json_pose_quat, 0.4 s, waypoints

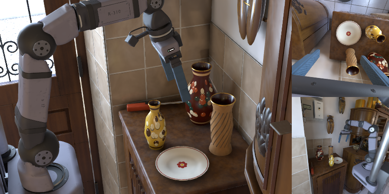R 472 59 342, 25 -2 -97, 0 100 -2, 123. Camera 112 -996 970, 21 83 -51, 96 -27 -5
{"arm": {"position": [0.472, 0.059, 0.342], "rotation": [0.129, 0.001, 0.992, -0.009], "gripper": 0.123}}

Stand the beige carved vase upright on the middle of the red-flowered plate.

{"arm": {"position": [0.564, 0.136, 0.247], "rotation": [0.269, 0.000, 0.963, -0.003], "gripper": 0.120}}
